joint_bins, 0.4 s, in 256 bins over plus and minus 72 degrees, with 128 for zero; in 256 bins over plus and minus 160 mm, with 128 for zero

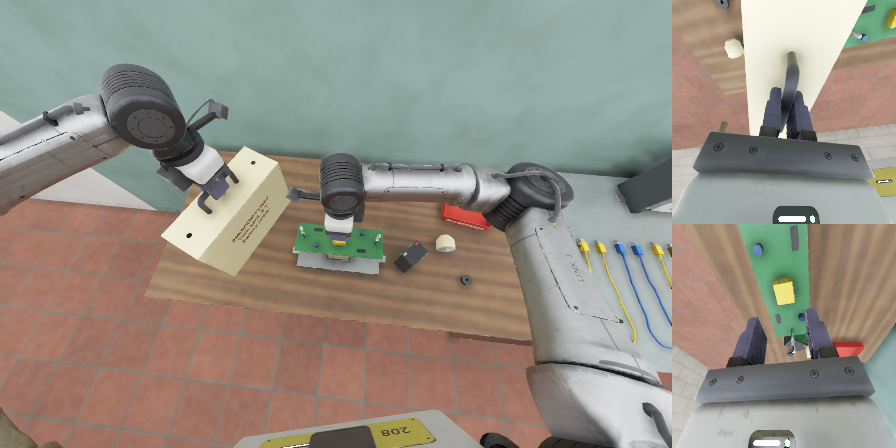R joints 76 25 -81 113 79 -98 10, 430 -41 252, 0 -1 -100, 98 -22 0, 50. L joints 99 46 -90 110 98 -94 29, 487 199 370, 0 0 -100, -59 -81 0, 11. Torso joints 372. Base. Head -7 66. Camera 219 -7 738, 40 -5 -91, -11 -99 0

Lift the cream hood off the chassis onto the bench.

128 128 128 128 128 128 128 134 111 132 122 129 110 141 159 1 126 128 128 128 128 128
